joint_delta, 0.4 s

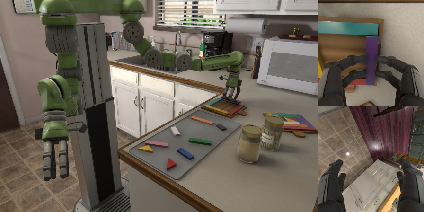R joints 35 -23 56 97 36 -111 27, 468 -462 1090, 51 -35 -79, 72 -32 61, 126, tips 18 -74 147, 18 74 147, -18 74 147, -18 -74 147. L joints 44 37 32 29 42 -122 -94, 499 599 997, 0 0 -100, 3 100 0, 18, tips 18 18 130, 18 -17 131, -18 -17 131, -18 17 131. Torso joints 816. Base. Camera 1008 -638 1517, -61 68 -41, 75 66 0

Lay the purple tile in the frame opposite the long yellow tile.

Ri500500500m500500500r500500500 L499502493500496507497485t500494496i500512494m500512494r500487493 B500500500
